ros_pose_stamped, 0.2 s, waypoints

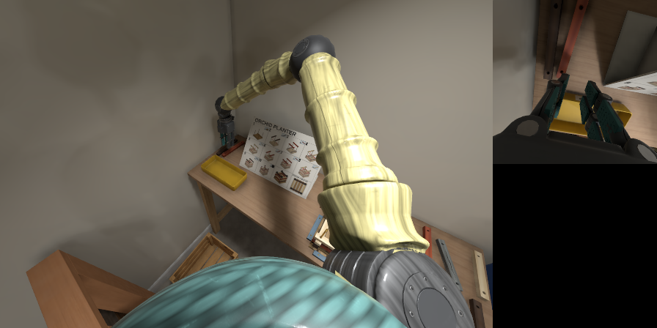R 890 -307 124, -2 0 -100, -92 -38 1, 31. Base. Head -27 46. Camera 122 -37 782, 62 -32 -72, -45 -89 0
pose: {position: {x: 0.8899, y: -0.3072, z: 0.1243}, orientation: {x: 0.831, y: -0.557, z: -0.007, w: 0.003}}
gripper: {position: 0.0314}
base: {forward: 0.0000, left: 0.0000, turn_left: 0.000}
head: {pan: -0.472, tilt: 0.803}

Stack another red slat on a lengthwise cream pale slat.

pose: {position: {x: 0.9245, y: -0.3353, z: 0.0817}, orientation: {x: 0.826, y: -0.564, z: 0.001, w: 0.002}}
